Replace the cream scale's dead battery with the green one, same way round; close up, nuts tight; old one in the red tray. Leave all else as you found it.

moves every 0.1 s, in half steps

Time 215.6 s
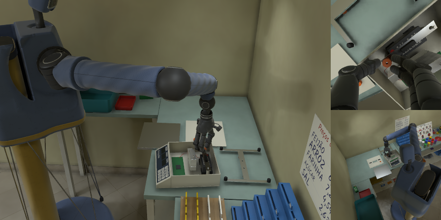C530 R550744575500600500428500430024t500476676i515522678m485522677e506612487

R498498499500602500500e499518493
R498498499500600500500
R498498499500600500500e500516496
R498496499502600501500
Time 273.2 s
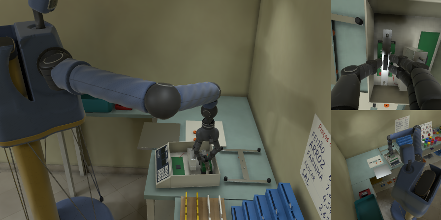C530 R550746558499600499400499496015t500480676i515517678m485517678e497620473

R497486501
R497476501
R497468501t500499500
R496468500
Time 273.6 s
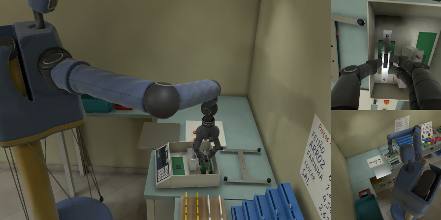C530 R550742557499600499400499496016t500480676i515519678m485519678e496619472

R497478501
hold
hold
hold
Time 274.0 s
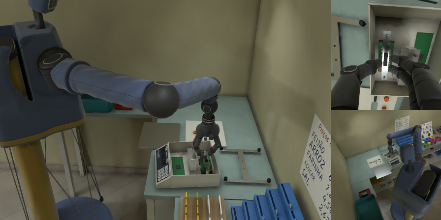C530 R550740557499600499400499496017t500479676i515519678m485519678e496619472

R497476501500498500500t500495500i500505500m500505500
R496454505500496500500t500494500i500506500m500506500
R495434517500488500500
R493430536500476500500e512470518
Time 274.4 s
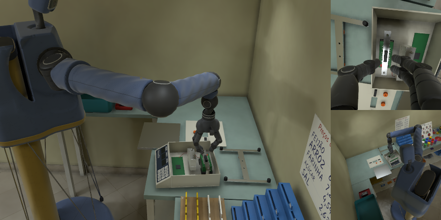C530 R550732559499600499400499492027t500474676i515524678m485524678e495617471

R490446572500462500500
R487474604500450500500
R485494620500444500500
R486498621500444500500e555480589
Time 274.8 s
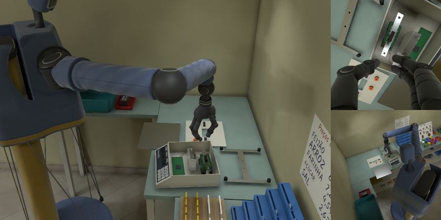C530 R548726578500600499409500459029t500473676i515525678m485524678e504611484

R485500618500444500500e551478592
R484504615500446500500
R485522605502452501500
R488542593503458499500
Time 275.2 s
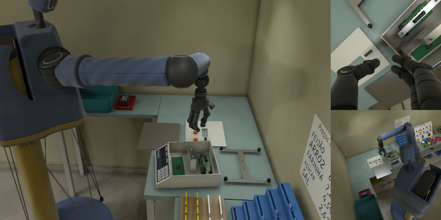C530 R545728602499600499432499427029t500473676i515525678m485524678e514608505

R491558570503468499500
R493562551503476499500e523528552
R495558537503484499500
R493552530501486498500
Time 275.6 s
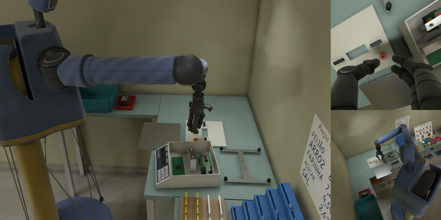C530 R543741614500600500447499415029t500473676i515525678m485525678e520613518

R496542520501488498500
R496532514501490498500
R498518505501494498500
hold
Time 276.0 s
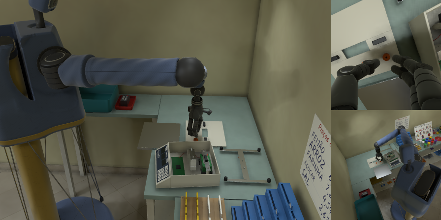C530 R543749618500600500454500411029t500473676i515525678m485525678e521617522

hold
R496496500
hold
hold
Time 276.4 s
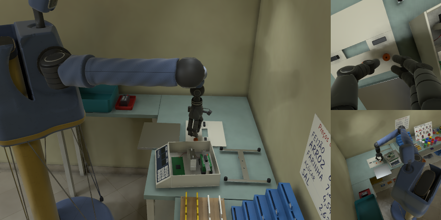C530 R543749618501600500454500411029t500473676i515525678m485525678e521617522

R500514500
R500530500499500502500
R498536499
R500532500
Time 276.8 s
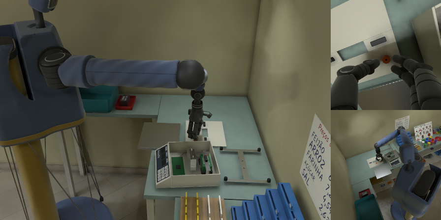C530 R543754617499600499454499411029t500473676i515525678m485525678e522620523

R498524499
R496516500e502510505
R497506501e501506503
Re501502503
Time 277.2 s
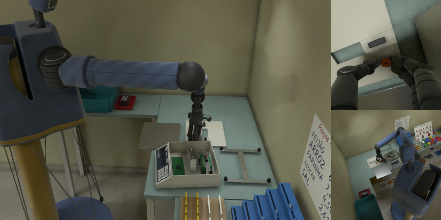C530 R543759617500600499454499411029t500473676i515525678m485525678e522622524

hold
hold
Rt500503500i500496500m500497500
Rt500504500i500495500m500496500
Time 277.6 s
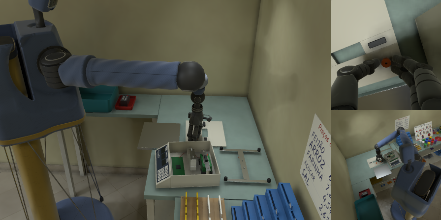C530 R543759617500600499454499411028t500474676i515524678m485524678e522621524

Rt500504500
Rt500504500i500495500m500496500
Rt500504500m500496500
Rt500501500i500499500m500499500
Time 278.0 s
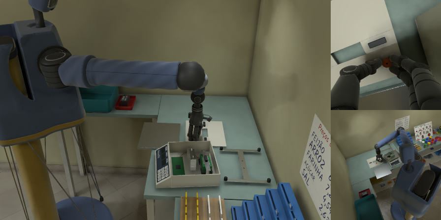C530 R543759617500600500454499411017t500479676i515518678m485519678e522621524

Rt500504499i500497499m500497499
Rt500508497i500493498m500494498
R497494501t500511496i500492497m500492497
R497478501500498500500
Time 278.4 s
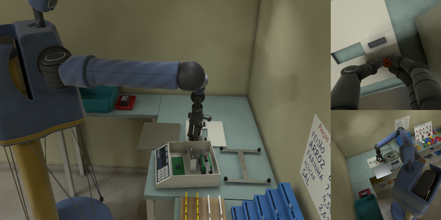C530 R543759617500600500454499411013t500481676i515517678m485517677e522621524

R497458501500496500500i500492498m500493498
R498432495501494498500i500492497
R496412483500490500500
R501396463500486500500t500510496m500493498e478446451
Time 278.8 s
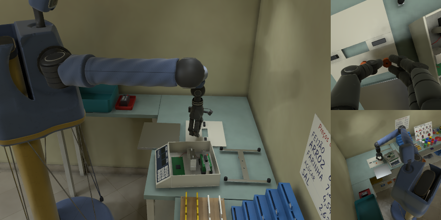C530 R544746616500600500458500409012t500482676i515516677m485517677e521615519

R501394444500484500500e470446439
R503408418499476502500e462460418
R506432396499468502500e455474408
R507464383497462501500
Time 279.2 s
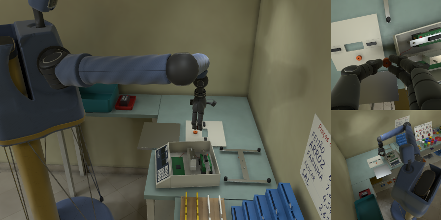C530 R545727599500600501474501403012t500482676i515516677m485517677e512605502

R508482377498460499500
R507492374497458501500
R507498374497458501500e443514410
R507498379498458499500e441514415
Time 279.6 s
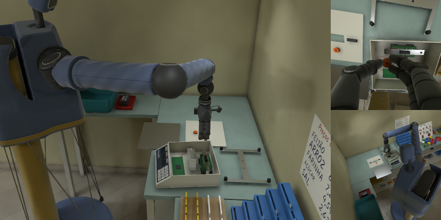C530 R548725573500600501505501400012t500482676i515516677m485517677e501607481

R506498382498460499500e442520422
R505496393498464499500e445522430
R506498407498468499500
R504504421498472499500
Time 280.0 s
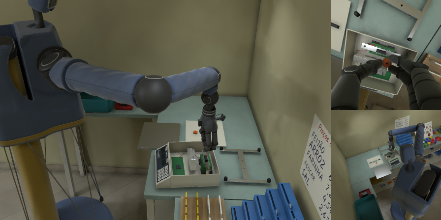C530 R550726550500600501531501405012t500482676i515516677m485517677e489611465

R504512436498476499500
R501522463498484499500
R498528484497490501500
R497518497
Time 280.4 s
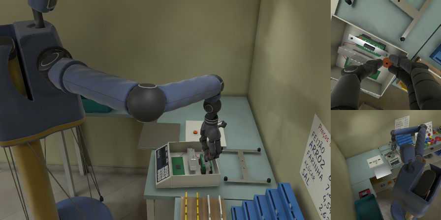C530 R551730540500600500543500410012t500482676i515516677m485517677e485615460

hold
R497498501501500498500
hold
hold
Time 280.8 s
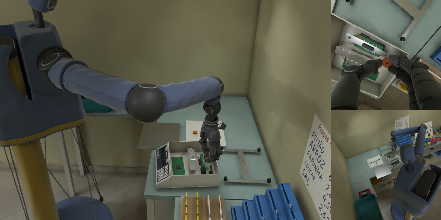C530 R551732540500600500544500410012t500482676i515516677m485517677e485615460

R497512503
R498530504
R498538504e512504512
R497536503
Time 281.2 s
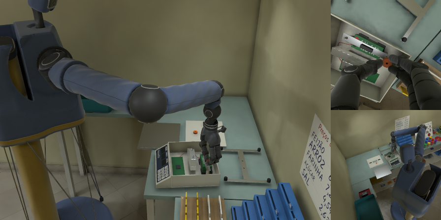C530 R551737540500600500544500410012t500482676i515516677m485517677e486616461

R495526502
R496518500
R497506501
R497500501
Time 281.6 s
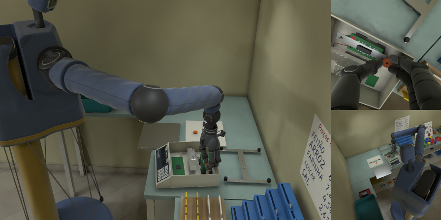C530 R551742541500600500544500410012t500482676i515516677m485517677e487617462

hold
hold
R497498501
R497500503
R497502503
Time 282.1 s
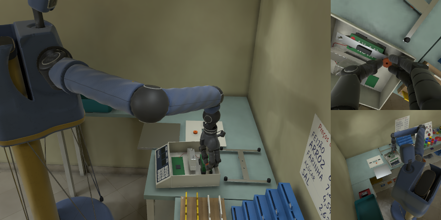C530 R551743541500600500544500410012t500482676i515516677m485517677e487617462

R497504501
R496504500
R497504501
R497504501
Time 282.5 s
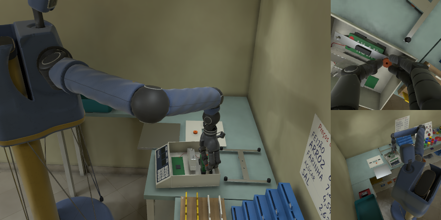C530 R551744541500600500544500410012t500482676i515516677m485517677e487617462

R497502501
hold
R497498501
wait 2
R500498500500540500500
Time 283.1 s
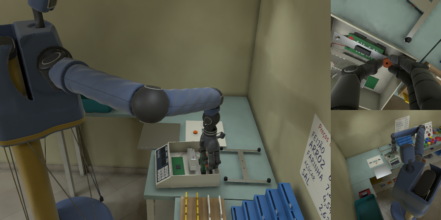C530 R550745541500600500542500409012t500482676i515516677m485517677e488618462

R501498498500582500500
R501498498500598500500e503506503
R501498498500598500500
R500498500500598500500
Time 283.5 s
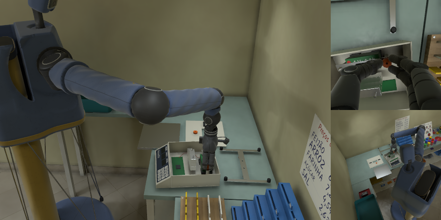C530 R551745541500600500473500404012t500481676i515516677m485517677e488619462

R501498498500598500500e502508501
R501498498500596500500
R498498499500596500500
R498498499500596500500e500506500
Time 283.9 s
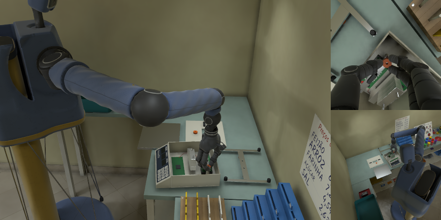C530 R551745540500600500416500445012t500482676i515516677m485517677e487621462

R498498499500596500500
R498496499500596500500
R498498499500596500500e503506503
R498498499500596500500i500493498m500492497
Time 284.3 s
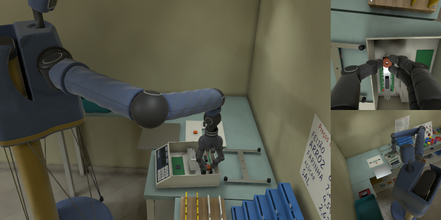C530 R551745540500600500401500513012t500482675i515516677m485517677e487621461

R498496499500596500500
R498498499500596500500e499506497
R497498501500596500500
R497498501500598500500
